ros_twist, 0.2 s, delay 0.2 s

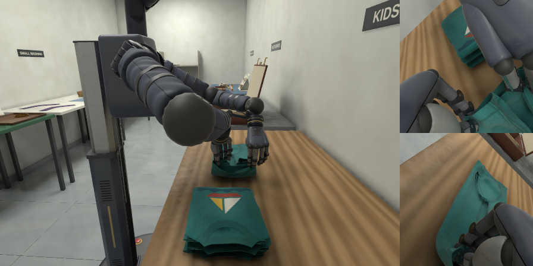R 327 -119 79, 6 4 -100, 19 98 5, 0, tips 14 39 125, 22 51 126, 3 50 127, -13 47 121, -28 49 109. L 449 -148 81, 0 1 -100, 19 98 1, 0, tips 16 -36 125, 22 -51 126, 7 -51 127, -13 -47 121, -28 -49 109. Base. Camera 181 -907 443, 9 95 -29, 99 -10 -2

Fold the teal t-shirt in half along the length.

right_twist: {linear: {x: 0.009, y: 0.049, z: 0.048}, angular: {x: -0.07, y: 0.03, z: 0.00}}
right_gripper: {position: 0.000}
right_thumb: {thumb_x: 0.000, thumb_y: 0.000, thumb_z: 0.000}
right_index: {index_x: 0.000, index_y: 0.000, index_z: 0.000}
right_middle: {middle_x: 0.000, middle_y: 0.000, middle_z: 0.000}
right_ring: {ring_x: 0.000, ring_y: 0.000, ring_z: 0.000}
right_little: {little_x: 0.000, little_y: 0.000, little_z: 0.000}
left_twist: {linear: {x: 0.012, y: 0.050, z: 0.051}, angular: {x: -0.02, y: 0.01, z: 0.00}}
left_gripper: {position: 0.000}
left_thumb: {thumb_x: 0.000, thumb_y: 0.000, thumb_z: 0.000}
left_index: {index_x: 0.000, index_y: 0.000, index_z: 0.000}
left_middle: {middle_x: 0.000, middle_y: 0.000, middle_z: 0.000}
left_ring: {ring_x: 0.000, ring_y: 0.000, ring_z: 0.000}
left_little: {little_x: 0.000, little_y: 0.000, little_z: 0.000}
cmd_vel: {linear: {x: 0.000, y: 0.000}, angular: {z: 0.00}}
